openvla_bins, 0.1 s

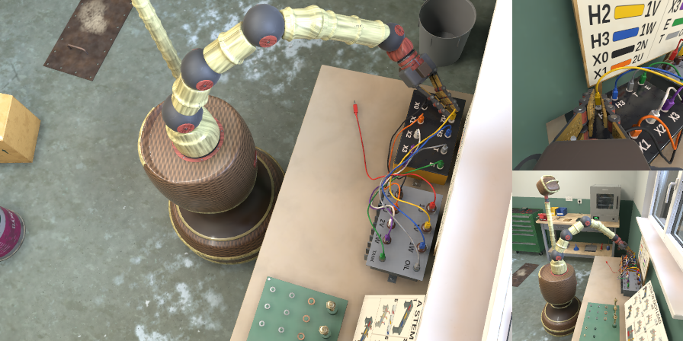R 571 -182 1774, 65 75 12, -74 66 -12, 12. Camera 1788, -17 -36 -92

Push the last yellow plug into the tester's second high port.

129 129 130 128 128 128 0
